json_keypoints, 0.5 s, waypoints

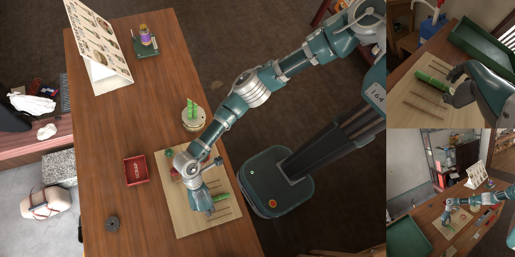R 542 -46 39, -15 4 -99, 19 98 1, 32, tips 14 23 124, 24 70 126, 6 71 125, -10 40 66, -21 40 59. Base. Camera 655 35 968, -21 -36 -91, -88 48 1
{"arm": {"points": [560.2, -50.1, 157.1, 537.0, -71.2, 38.4, 546.9, -20.0, 38.8], "thumb": [14.4, 23.2, 124.0], "index": [23.8, 70.1, 125.6], "middle": [6.1, 70.5, 125.1], "ring": [-9.9, 40.3, 65.9], "little": [-21.2, 39.6, 59.3]}, "base": [0.0, 0.0, 0.000]}

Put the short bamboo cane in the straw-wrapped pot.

{"arm": {"points": [560.7, -49.4, 141.9, 538.2, -67.8, 23.2, 547.0, -22.1, 23.6], "thumb": [15.5, 27.8, 123.5], "index": [23.8, 65.3, 125.0], "middle": [6.1, 69.0, 125.1], "ring": [-10.0, 40.3, 64.9], "little": [-21.2, 38.6, 59.3]}, "base": [-0.5, -0.4, -0.001]}
